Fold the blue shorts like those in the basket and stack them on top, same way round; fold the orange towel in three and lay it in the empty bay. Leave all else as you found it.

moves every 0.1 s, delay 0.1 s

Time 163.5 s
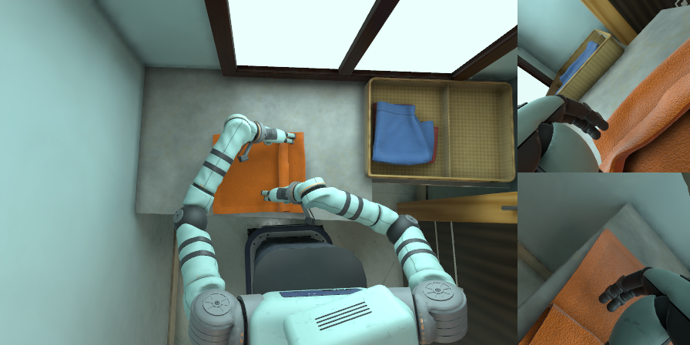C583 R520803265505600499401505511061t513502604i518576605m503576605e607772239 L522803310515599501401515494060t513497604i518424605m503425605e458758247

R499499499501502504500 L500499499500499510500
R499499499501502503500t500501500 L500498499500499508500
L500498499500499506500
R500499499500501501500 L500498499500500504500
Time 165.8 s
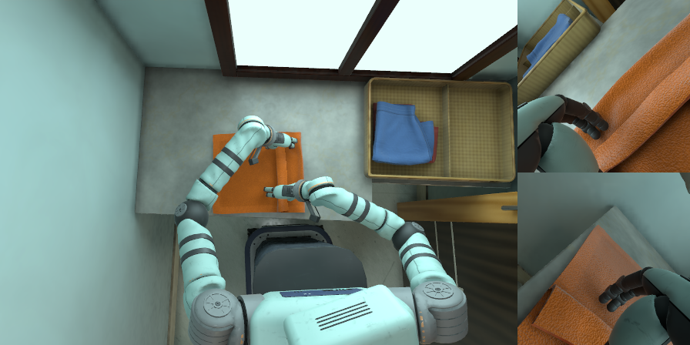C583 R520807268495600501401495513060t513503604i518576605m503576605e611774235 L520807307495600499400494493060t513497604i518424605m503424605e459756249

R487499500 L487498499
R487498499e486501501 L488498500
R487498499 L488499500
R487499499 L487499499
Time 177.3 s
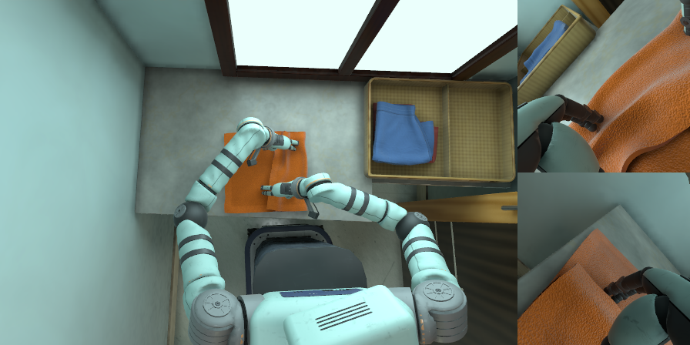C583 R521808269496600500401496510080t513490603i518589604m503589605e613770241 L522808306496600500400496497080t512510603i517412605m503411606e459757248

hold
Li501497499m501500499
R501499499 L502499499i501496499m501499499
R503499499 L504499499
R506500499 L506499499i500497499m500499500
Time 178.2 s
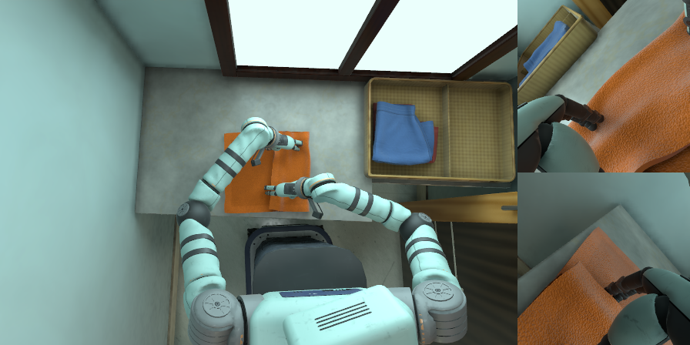C583 R525808269496600500401496510080t514492604i518589604m503589605e617769241 L526808306496600500400496497080t512510603i518412604m504410605e462757250

R511500499 L511499498
R511500499t499498499 L510499499
R512500499 L510499499
R511500498 L510499499
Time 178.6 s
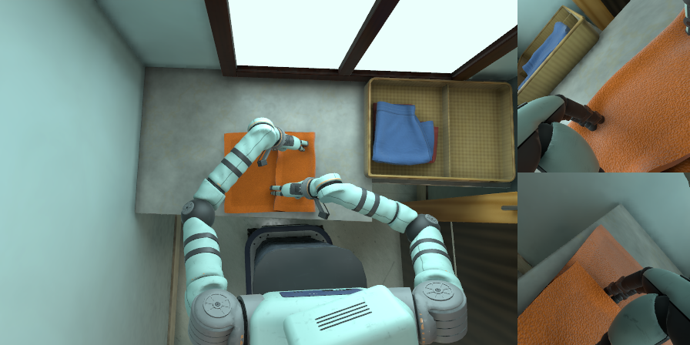C583 R529808269496600500401496510080t513490603i518589604m503589605e622769239 L530808306496600500400496496080t512510603i518412605m504410605e465757250

R508500499 L508499499i500496498
R505499499 L505499499
hold
hold
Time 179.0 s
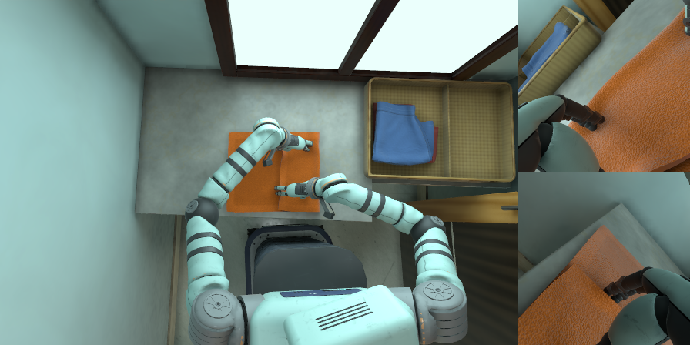C583 R532808269496600500401496510080t513489603i518589604m503589605e624768239 L533808306496600500400496497080t512510603i518412605m504410605e467757251

hold
Rt500499499 Li500495498
Rt500498499 Lm499500501
Rt500497499
Rt499497498
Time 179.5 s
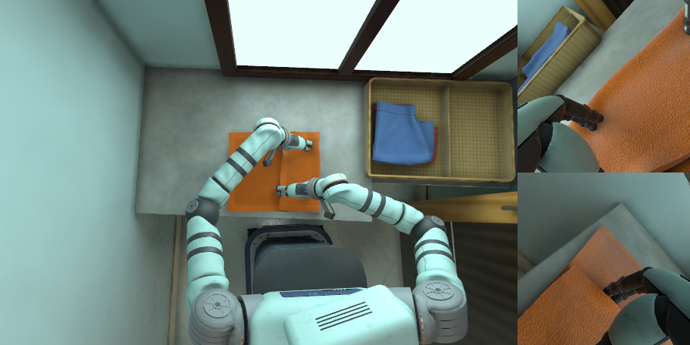C583 R532808269496600500401496510080t513488602i518589604m503589605e624768239 L533808306496600500400496497080t512510603i518409604m503410606e466757251

Rt499496498 Li500498499
Li500501500
Rt500499499 Lm500500499
Li500501500
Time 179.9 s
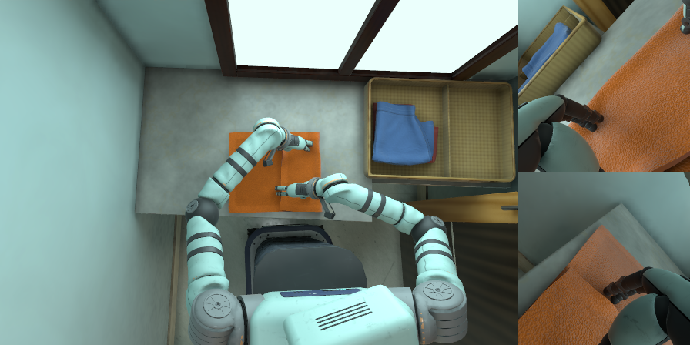C583 R532809269496600500401496510080t512485600i518589604m503589605e624769239 L533808306496600500400496497080t512510603i518412605m503410606e466757251

Rt501501500
Li500498499
Li500497499
Li500496498
hold
Li500496498
hold
Lm501500501
hold
Li501495498
hold
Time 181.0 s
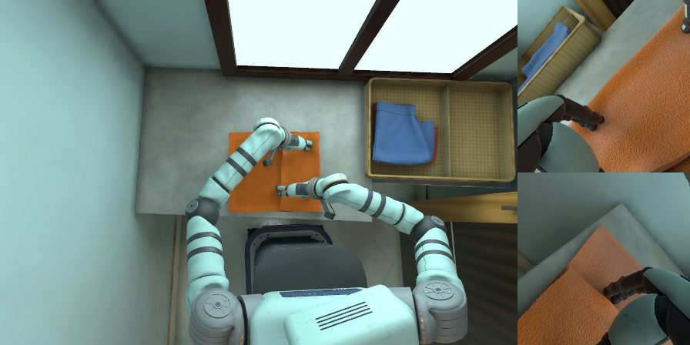C583 R532809269496600500401496510080t512485600i518589604m503589605e624769239 L533808306496600500400496496080t512510603i518410604m504410606e466757251

hold
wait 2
R500493499t500510503i500493501m500495500 L499493499t500490502i500505501m500505500
R499486499t500516504i500487501m500490500 L499486499t500484501i500511501m500511499
R495480499500501499500t500516504i500486501m500489500 L496480499500499500500t500485501i500513501m500511500
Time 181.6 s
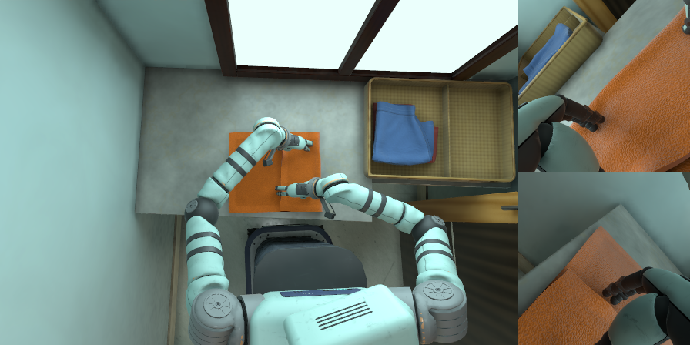C583 R532806269496600500401496510077t512493603i518581606m503584605e624768240 L533805306496600500400496497073t512502605i518416606m504416605e465756251

R491477499i500489500m500489500 L491477500500498500500t500489500i500509499m500511500
R483481498500503499500t500506499i500489500m500488500 L483481501500497499500t500489500i500509499m500512500
R475488497500505499500t500503499i500490500m500488500 L476487501500495499500t500494500i500511500m500512500
R472492496500504499500t500507499i500496500m500490500e472505504 L473492501500494499500t500494500i500507500m500510500
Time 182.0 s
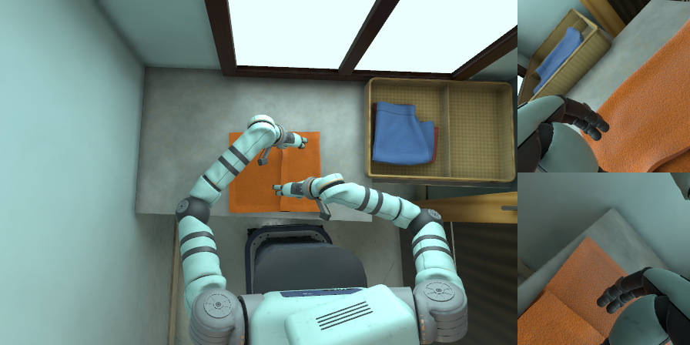C583 R524798268498600500401498515048t513506605i518565606m503568606e618767244 L525797306497600500401497490043t512488605i518432605m504432605e458754251

R472494496500504499500t500509500i500496500 L472494502500495499500i500505500m500505500
R473495497500504499500t500505500i500499500m500499500 L472495502500496499500m500501500
R473496497500503500500t501506499i500492499m500496499 L472497502500496499500t501487498i499509499m500504499
R473497496501503500500t500501500i500499500m500499500 L472497502500495499500t501499500i500501500m500501500
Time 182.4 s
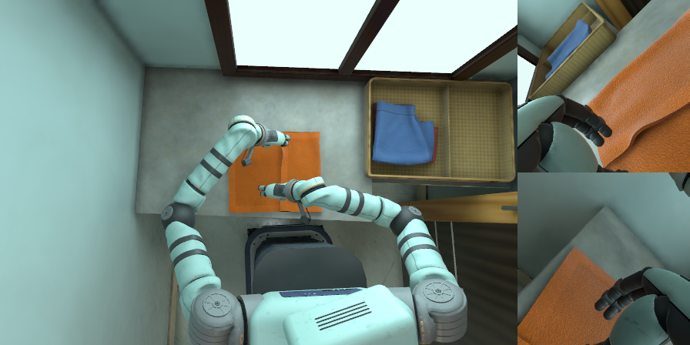C583 R513797267499600500402499519037t513513605i518562605m503564605e605768246 L514796307499600500401499484033t512483604i518437605m504436605e449753247

R473498496501504499500t500503500i500499500m500498500 L473497502500495499500t501490498i500507499m500505499
R473498497500504500500i500503500m500501500 L473498502500496500500t500505500i500498500m500499500
R473498497500504500500 L472500502500496500500
R473500496500504500500 L472502502500495500500
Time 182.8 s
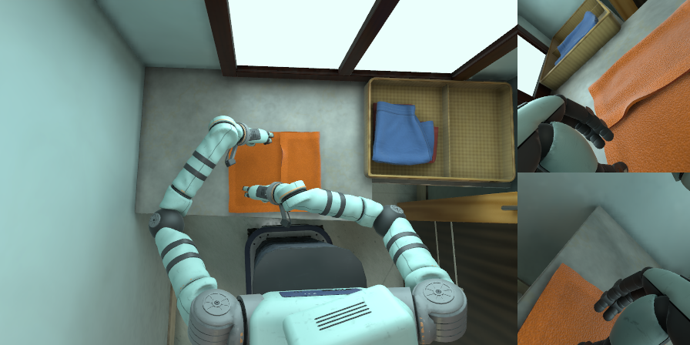C583 R501797266500600500403500525035t513515605i518563605m503563605e593768246 L501796309500600500403500477031t513481604i518438605m504437605e442752243

R473502496500504501500 L474503502500495500500t500503501
R474504496501505501500 L474504502500496500500
R476505496501505500500e477495499 L475505502500496500500
R480505497e483492504 L481506502500497501500
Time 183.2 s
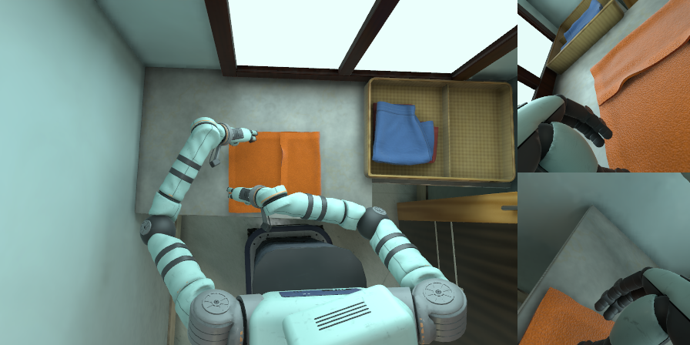C583 R488800264501600500405501532035t513516605i518563605m503563605e582766245 L488799310500600500405500470035t513484605i517437605m504436605e438752239

R486504498500502501500e489493505 L487505501500498501500
R494501499 L493501500
hold
R501498499501500500500 L501498499
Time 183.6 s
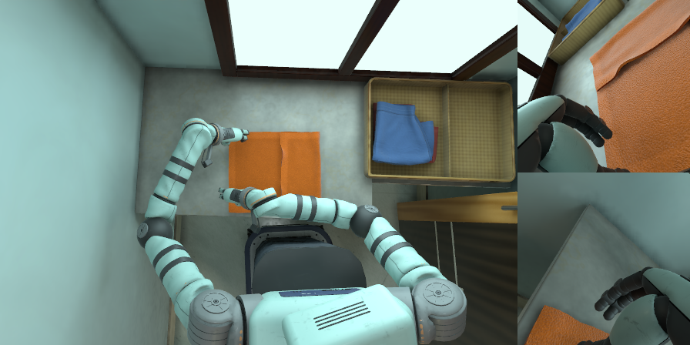C583 R485801264500600500406500534035t513516605i518563605m503563605e579765246 L485800310500600500405500469035t513484605i517437605m504436605e437752238

hold
hold
R501504499e501498502 L501504499500499500500
R502509499e503497504 L502510499
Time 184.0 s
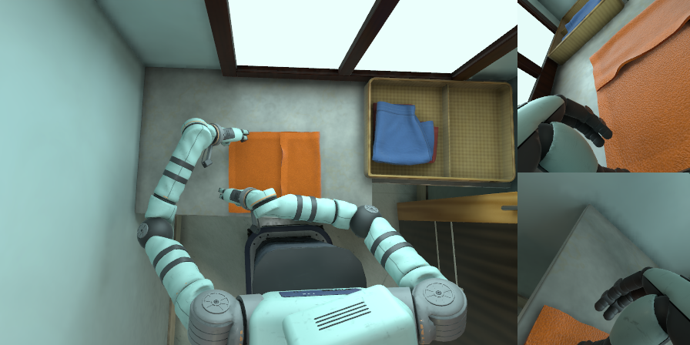C583 R485802264500600501406500534035t513516605i518563605m503563605e579764246 L485801310500600500405500469035t513484605i517437605m504436605e437752238

R503511499e503497505 L502512499501500500500
R503511499499500500500e503498505 L502511500
R503511499e502498504 L501511500
R502510499e502497504 L501511499
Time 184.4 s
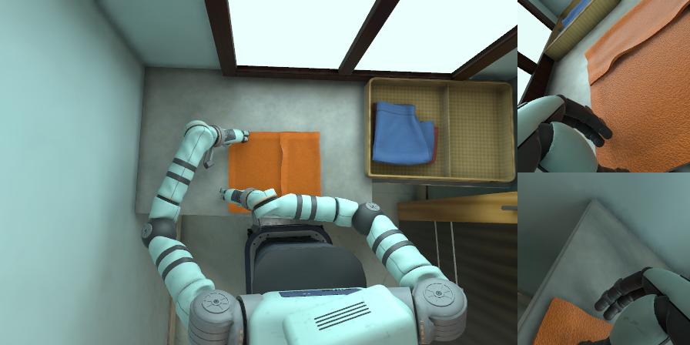C583 R485807264500600500406500534035t513516605i518563605m503563605e581763248 L486807311500600500405500469035t513484605i517437605m504436605e439755237

R501505499e501497502
R501501499e500499501 L501500499
Li500500501
hold
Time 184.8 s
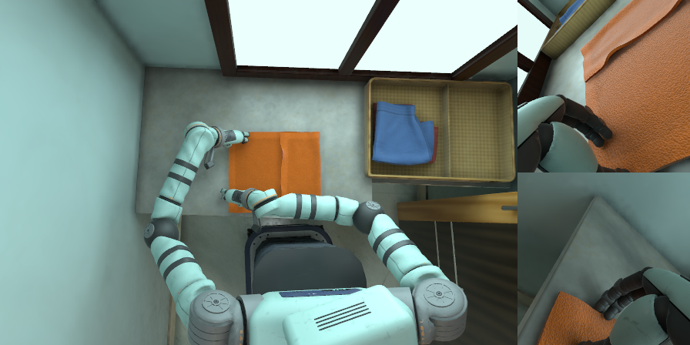C583 R486809264500600500406500534035t513516605i518563605m503563605e581763249 L486809310500600500405500469035t513484605i517437606m503437605e440755237

Lm499500501
Rm501500500 L501500499
R501500499
Lt500500499i501499500
Rt500499499
R501500500 L500501499
Rt500499500
R501500499 Li500499500
Rm499500501 L501500499
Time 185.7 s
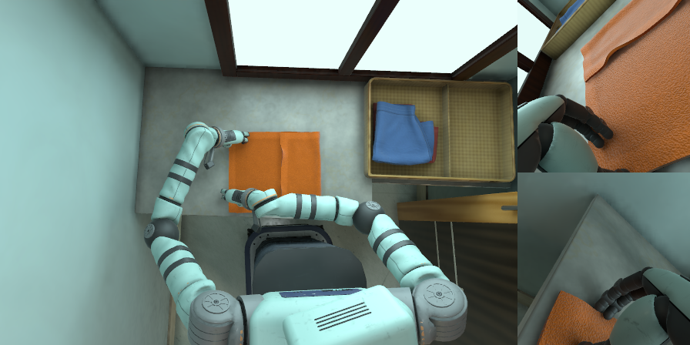C583 R486809264500600500406500534035t513516604i518563605m504563605e581763249 L486809310500600501405500468034t513484604i518437605m503437605e440756237

Lt500500501i500499500
hold
Lm501500500
hold
Rt500502500i500497500m500497500 Lt500497500i500502500m500503500
R502501499t500505500i500495500m500495500 Lt500495500i500505500m500505500
R503501499500501500500i500495500m500495500 L502500500t500495500m500505500
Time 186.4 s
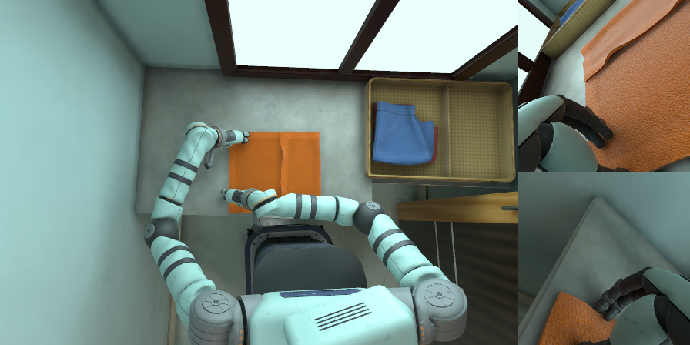C583 R486809264500600500406500534030t512517604i518560605m503560605e581763249 L486809310500600501405500469029t513482605i518440605m504440605e440756237

R503500499i500495500m500495500 Lt500495500i500505500m500505500
R503500499t500504500i500495500m500495500 L502501500t499495500i500505500m500505500
R503501499t500504500i500495500m500495500 L502500500t499495500i500505500m500505500
Rt500504500i500495500m500495500 L502500500t499494500i500505500m500505500
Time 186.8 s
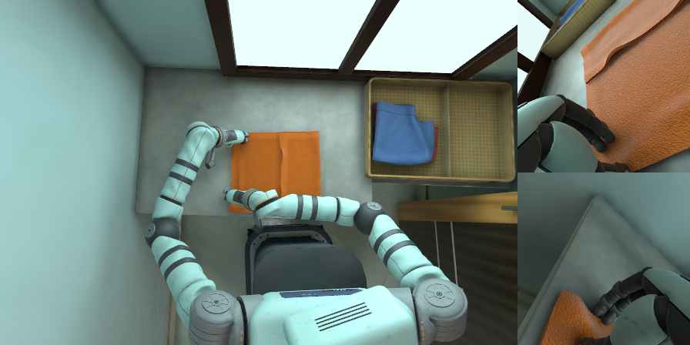C583 R487809264500600500406500534022t512520604i518555605m503556605e582763248 L487809311500600500405500468021t514479605i518445605m504445605e441756238

R503501499t500504500i500495500m501495500 L503501500500500500500t499493499i500505500m500505500
R503501498t500505500i500495500m501495500 Lt499493499i500506500m500505500
R503501498t500505500i500494500m500494500 L502501500t499493499i500506500m500505500
R503501499t500505500i500494500m500494500 L502501500i500506500m500506500
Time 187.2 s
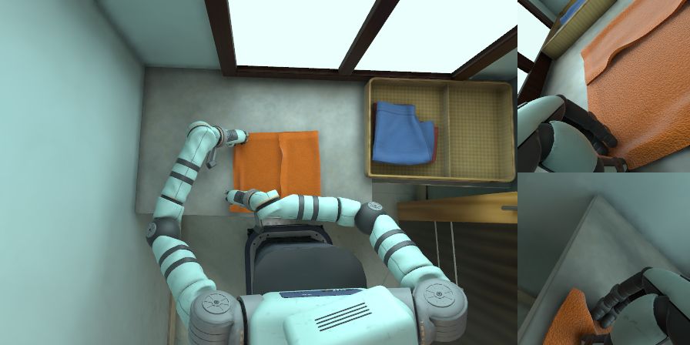C583 R487809264500600500406500534013t512524605i518549606m503551606e582764248 L488809311500600500405501468010t515473605i518450606m504451606e441756238

R503501499t500505500i500493500m500494500 L502501500t498494500i500507500m500506500
R503501499t500506500i500493499m500494500 L502501500i500507499m500506500
R503501498t500506500i500492498m500494500 L502501500t498498499i500508498m500506499
Rt500507499m500493499 L502501500i500507498m500507499
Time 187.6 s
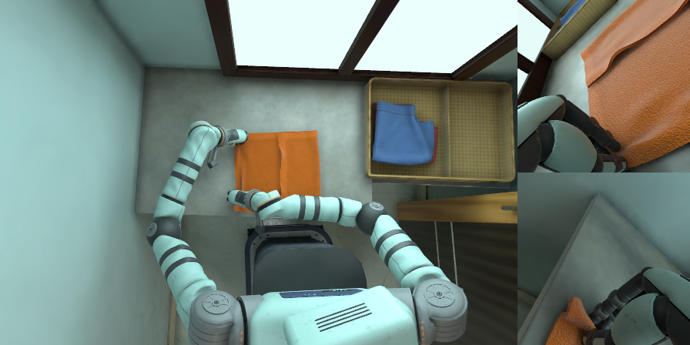C583 R488809263500600500406500534004t512528605i519543606m503546607e583764248 L488809311500600500405500468003t515473606i518458605m503457606e442756238

R502502499m501498499 L502501500t499489497m500503498
R502502499t502517494i498489495m501493496 Lt500475491i498511495m501506496
R502501499t503529487i497481491m501489494 L501501500t502464483i497517490m501510493
Rt505537480i496475486m501485492 Lt503463480i496518489m501512493
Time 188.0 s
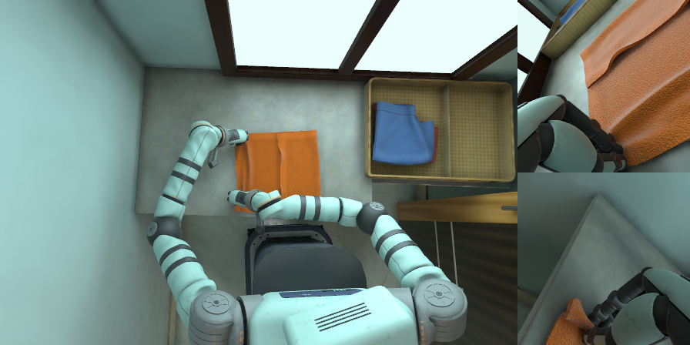C583 R488809263500600500406500534001t512530605i518543606m503544606e584764248 L489809311500600500405500468000t515469605i519464603m504457605e442756239

Li496515491
R501501499 Lt503464480i497517490m501513493
Li497518489
hold
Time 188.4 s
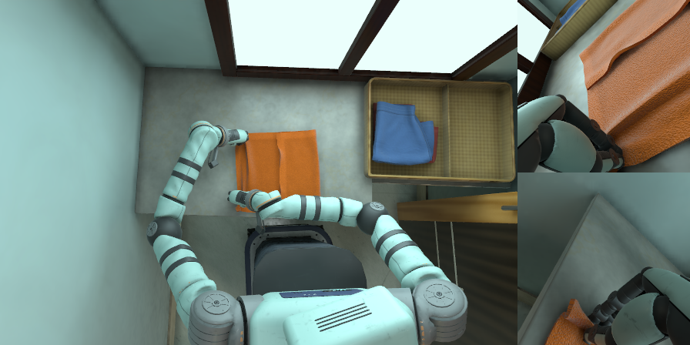C583 R488809264500600500406500534000t512530605i518543606m504544606e584764248 L489809311500600500405500468000t514468605i517463604m504458605e442756239

hold
R501497498500499501500 L501497501
R502492498500499503500 L501493501500500501500
R503487499501500504500 L503487501500500502500
R505482499501500505500 L505481500
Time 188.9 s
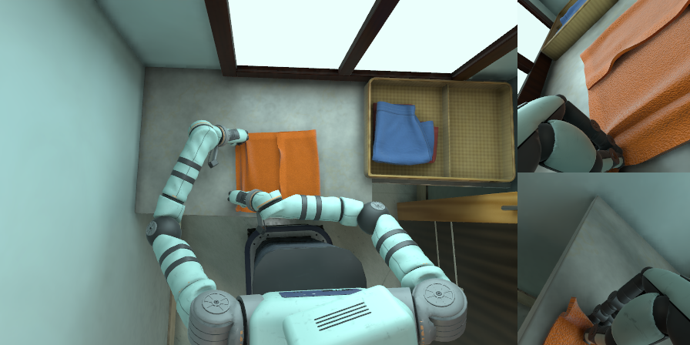C583 R489807264498600500406498534000t512530605i518543606m504544606e586764249 L489808311499600500405499468000t514468605i518463604m504459605e441755239

R507480498501500505500 L506479500500500502500
R508480498502500505500 L507480500
R509482499502500505500 L509481500500500501500
R511483499502500505500 L511481500500500502500
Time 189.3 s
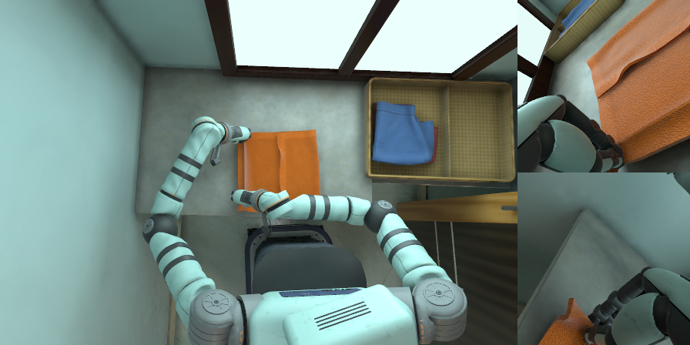C583 R491799264490599503406490534000t512530605i518543606m504544606e591765249 L491800311497600499405497468000t514468605i518463604m504459605e440751241

R512483499502500505500 L511483500499500502500
R513485499501500504500 L512484500
R511489499501500503500 L511487500500500501500
R508492499501500503500 L509490500
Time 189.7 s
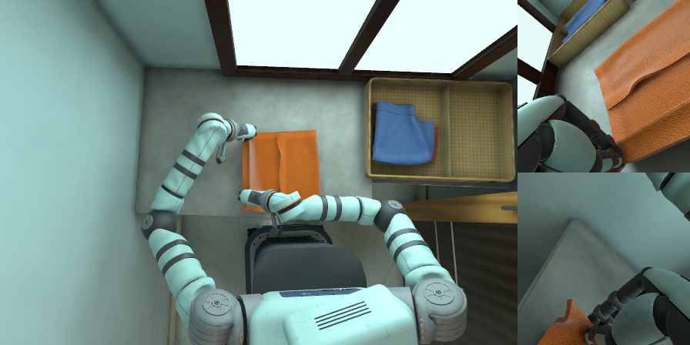C583 R496793264484599505407483534000t512530605i518543606m504544606e598766249 L496794312495600498405494468000t514468605i518463604m504459605e440749244

R505495499 L505493500500500501500
hold
hold
hold
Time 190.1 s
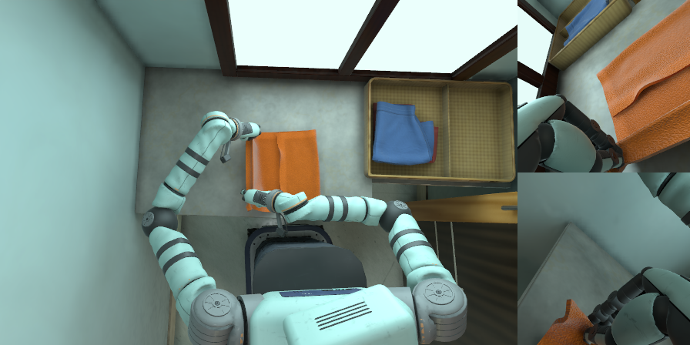C583 R497792264482598506408481533000t512530605i518543606m504544606e599766249 L497792312493600498405493468000t514468605i518463604m504459605e441748245

R505495498500500501500 L505495499
R509491498501499502500 L509491499
R514489499502499503500 L514488499499500501500
R519488499502500504500 L518487500499500502500
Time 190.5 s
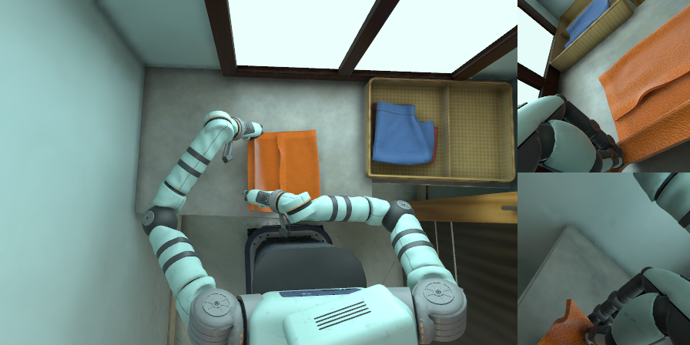C583 R502788264478597508408477532000t512530605i518543606m504544606e604766249 L501789312492600497405492468000t514468605i518463604m504459605e442747247

R521489499502500505500 L520488500499501502500
R522491499502500506500 L521489499
R522493498502500506500 L522491499500500502500
R523494498502500505500 L522493499
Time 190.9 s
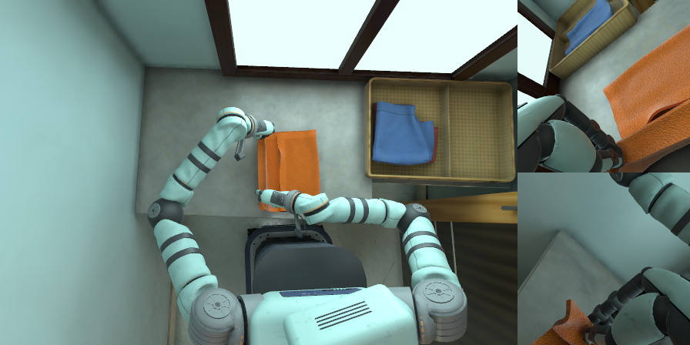C583 R510785264471595510410469532000t512530605i518543606m504544606e615766246 L509785312490599496405489469000t514468605i518463604m504459605e446745251

R524496499502500505500 L523494500500500502500
R523498499501500505500 L523496500499500502500
R523499499501500505500 L523499499499500502500
R523500499502500505500 L522500499
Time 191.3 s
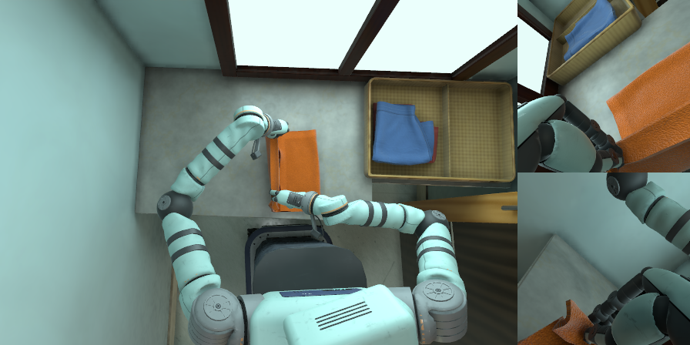C583 R520784264464592512413462531000t512531605i518543606m504544606e627765241 L519784312487599495406486469000t514468605i518463604m504459605e453744256

R523503499502500505500 L521502499500500502500
R522505499502500506500 L521504499500500502500
R521507499502500506500 L521506499500500502500
R521509499502500506500 L519508500499500502500
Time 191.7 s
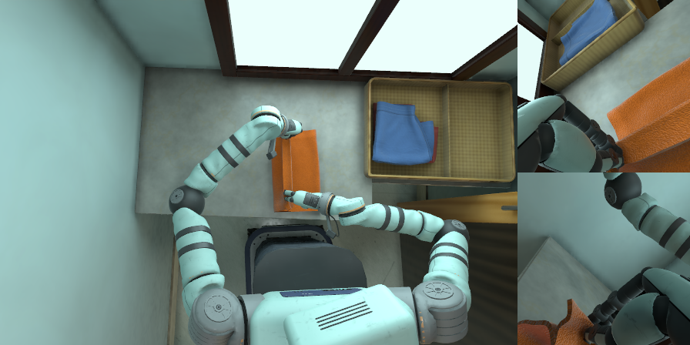C583 R529787264456589515417454530000t512531605i518543606m504544606e639763234 L528787312484599495406483469000t514468605i518463604m504459605e460744259

R520512499503500506500 L518510500499500502500
R518513499503500506500 L517512499500500502500m500512493
R516515500502500506500 L515515499500500502500
R513517500502500506500 L512516500500500502500
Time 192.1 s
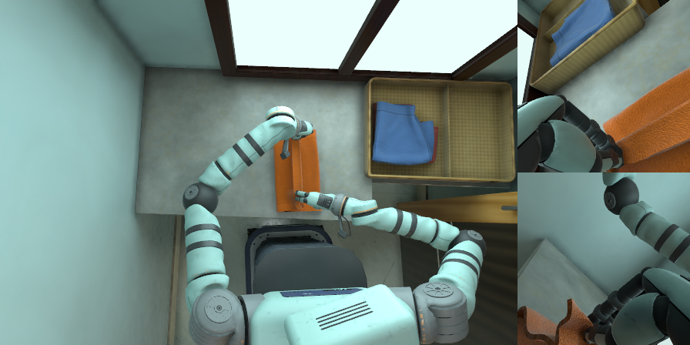C583 R537793265448583518421445528000t512531605i518543606m504544606e647760228 L536793312481598493407479470000t513468605i518463604m504459605e469745260

R509515499502500506500 L508513500500500502500
R505510499501500504500 L505509499
R502505499 L502504499
hold
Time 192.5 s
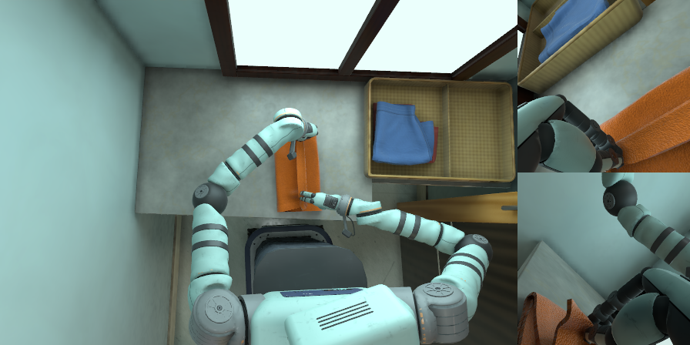C583 R540798265443580520425440527000t512531605i518543606m504544606e649760226 L538798312479597493407478470000t513468605i518463604m504459605e473746260

hold
hold
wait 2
R498498499
hold
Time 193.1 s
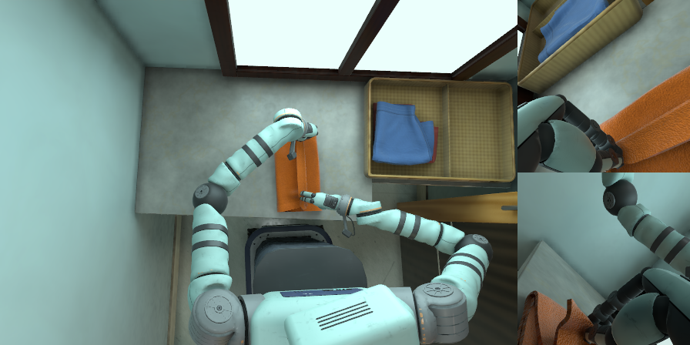C583 R540798265443580520425440527000t512531605i518543606m504544606e649760226 L538798312479597493407478470000t513468605i518463604m504459605e473746260

L498498500
hold
hold
R502500499501500501500 L502500499500500501500
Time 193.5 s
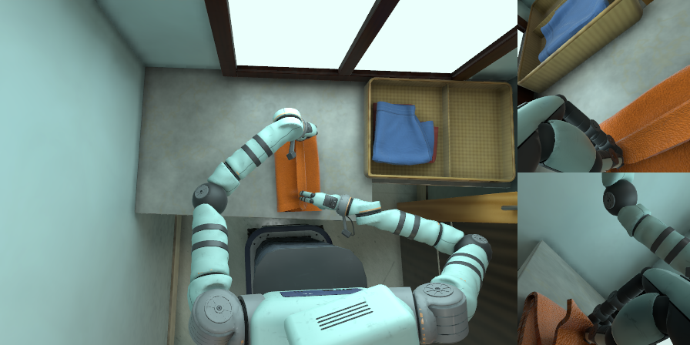C583 R540798265443580520425440527000t512531605i518543606m504544606e649760226 L538798312479597493407478470000t513468605i518463604m504459605e473746260

R504501499 L505501499
R507502499501500502500 L508501499500500501500
R510502499501500502500 L509502499499500502500
R511503498501500502500 L509503499499500502500
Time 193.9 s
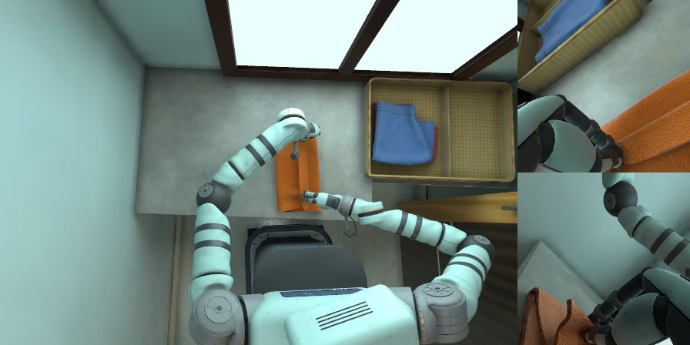C583 R543799265441578521426438526000t512531605i518543606m504544606e651758225 L541799312477597492408475470000t513468605i518463604m504459605e477746261

R510504498501501502500 L510503499500500502500
R510505499501501502500 L510504499500500502500
R509505499501500502500 L509504498500500502500
R507504499 L507503498500500502500
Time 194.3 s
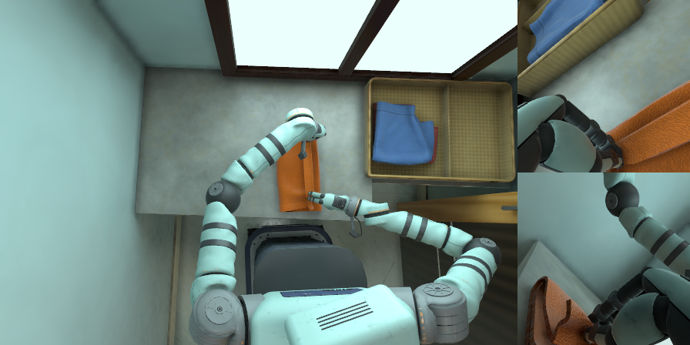C583 R548801265439576522429435526000t512531605i518543606m504544606e653756224 L546801312473596491409472470000t513468605i518463604m504459605e483745261

R504502500501500501500 L504502499
R502500499
R500499499 L500498499500500500500
L499498499
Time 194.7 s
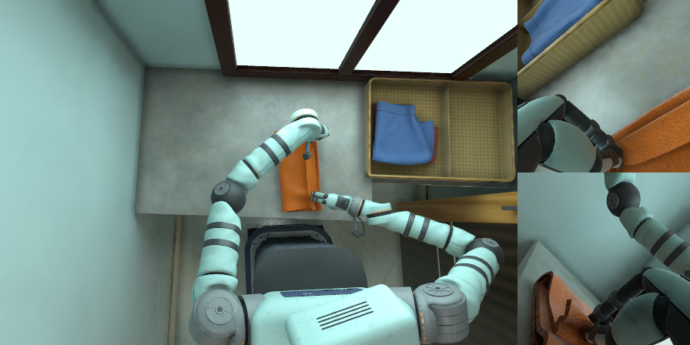C583 R549802265438575523429434525000t512531605i518543606m504544606e654756224 L547802312472596491409471470000t513467605i518463604m504459605e485745261

hold
R499499499
R498499499 L498498499
R497499499499500499500 L497499499500500499500
R496499499499500498500 L496500499
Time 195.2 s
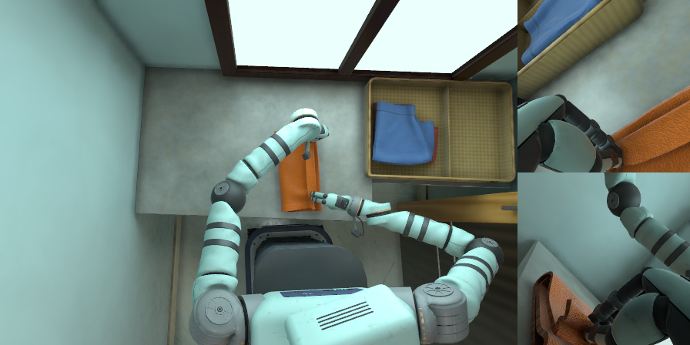C583 R548803265439576522429435526000t512531605i518543606m504544606e653756224 L547802312473596491409471470000t513467605i518463604m504459605e484745261

R494500499499500498500 L495500499500500499500
R494500499499500498500 L495500499501500498500
R494500499499500497500 L495500499
R495499498 L496499499
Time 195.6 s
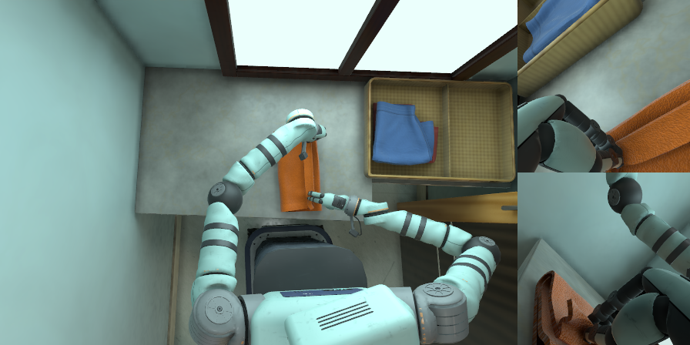C583 R546803265441578521427438527000t512531605i518543606m504544606e652757225 L545803312475596492408473470000t513467605i518463604m504459605e482746261

R497499498 L497499499500500499500
R498499499500500499500
hold
L499498499
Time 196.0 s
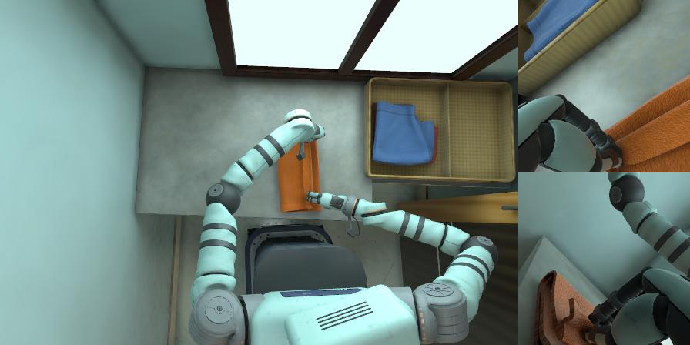C583 R546803265442579521426439527000t512531605i518543606m504544606e651758225 L544803312475597492408474470000t513467605i518463604m504459605e481746260

hold
Rt505534481 Lt504466481
R499498499499500498500t503523489i498486493m500495495 L499498499501500498500t502477490i499507496m500503497
R499497499498500494500t501499499i500508501m499511499 L498498498501500497500t500500498i501487502m499488500
R498497500497499491500t500482500i500524500m499524500 L498498498502500495500t499520500i502475502m500478501
R498497501496499489500t500478500i499524499m499520500 L498497498502500493500t499525500i501475501m500476500
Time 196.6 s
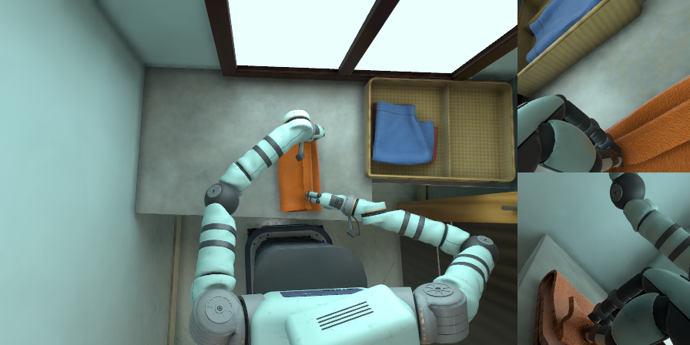C583 R546803265449584518421445528013t513528604i518552607m504555606e651757227 L544803312480598493407479470008t513470604i518451606m503448605e479748259

R498497501495500487500m500514499 L497498498502500493500t500520500i500481500m500484500
R497496500495500487500t500492500i499506499m500505499 L497499497503500493500t500508500
R497497500496500487500t500498500i500501500m500501500 L498498497503500493500t500502500m500498500
R497498501496500487500 L498498498502500493500
